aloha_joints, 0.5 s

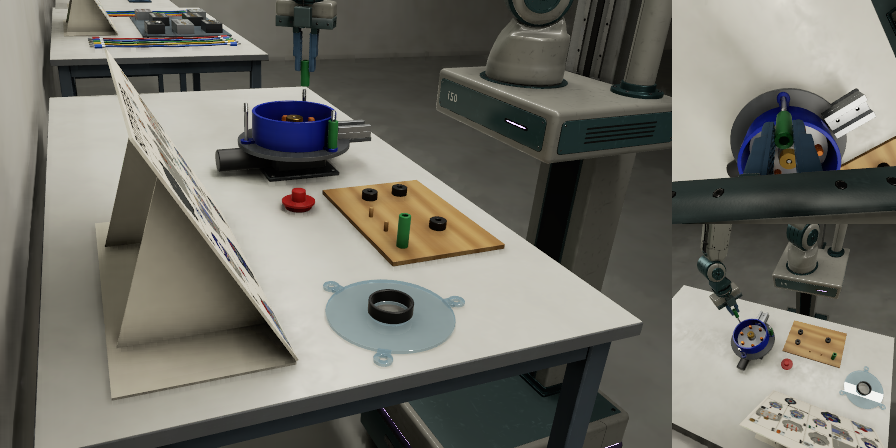R joints 31 25 2 120 -2 35 -86, 429 -211 181, 0 0 -100, -84 54 0, 17. Torso joints 612. Base. Camera 897 981 431, -38 -82 -42, -91 40 4
[0.549, 0.437, 0.036, 2.099, -0.028, 0.609, -1.496, 0.15, 0.612, 0.000, 0.000, 0.000]

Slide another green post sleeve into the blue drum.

[0.546, 0.457, 0.035, 2.100, -0.030, 0.586, -1.492, 0.00, 0.612, 0.000, 0.000, 0.000]
